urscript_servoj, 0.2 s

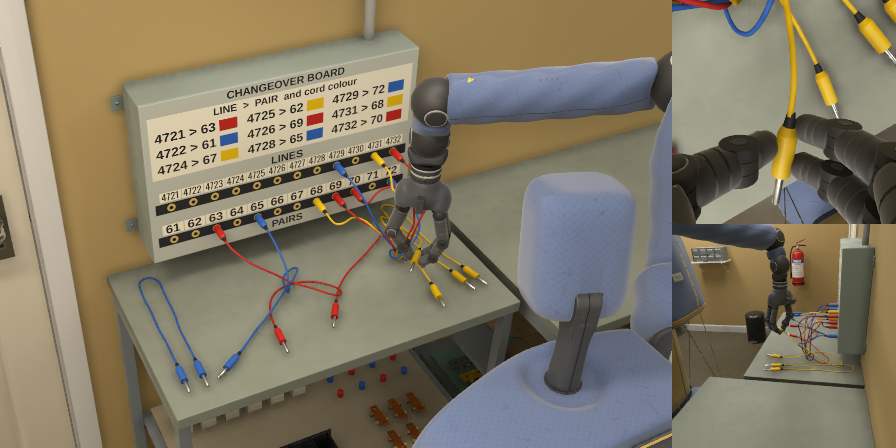R joints 119 43 -121 106 -74 21 -80, 742 -278 120, -6 5 -100, -65 -76 0, 8, tips 0 -15 176, 15 16 178, -15 15 178. Torso joints 596. Base. Camera -484 616 1312, 69 -40 -60, -48 -88 3
servoj([2.0737, 0.7458, -2.1041, 1.8435, -1.2903, 0.3698, -1.3892])
rq_move(241)
set_thumb([0.000, -0.015, 0.176])
set_index([0.015, 0.016, 0.178])
set_middle([-0.015, 0.015, 0.178])
set_torso([0.596])
set_base([0.000, 0.000, 0.0000])

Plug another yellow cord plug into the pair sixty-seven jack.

servoj([2.0982, 0.7086, -2.1067, 1.8410, -1.2579, 0.3934, -1.0350])
rq_move(255)
set_thumb([0.000, 0.001, 0.168])
set_index([0.015, 0.002, 0.173])
set_middle([-0.015, 0.003, 0.173])
set_base([0.000, 0.000, 0.0001])
